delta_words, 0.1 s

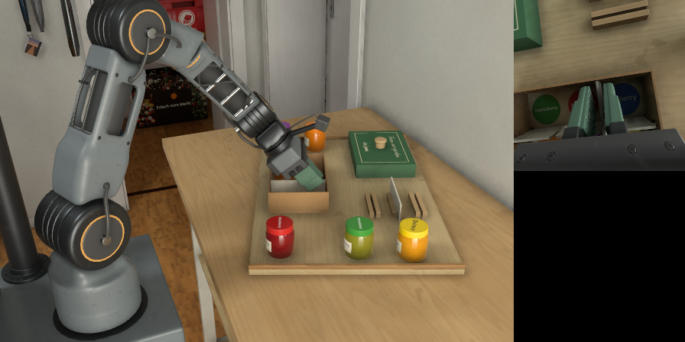R 93 556 1024, 63 78 -3, -5 0 -100, 14. Camera 613, -2 46 89, 100 4 0

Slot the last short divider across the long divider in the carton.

R right 1 up 9 tipaway 0 open 10
